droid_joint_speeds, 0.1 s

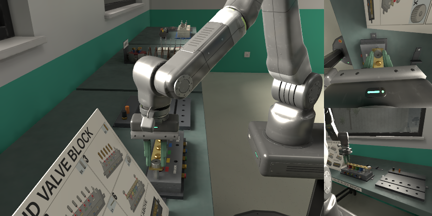R joints -43 41 81 0 59 131, 488 313 917, 0 0 -100, 100 4 0, 25. Torso joints 432. Base. Camera 413 902 1316, 9 -91 -40, -100 -9 -1

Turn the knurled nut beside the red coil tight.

[-0.01, -0.01, 0.02, -0.01, -0.03, 1.13, 1.00, 0.000, 0.000, 0.000, 0.00]
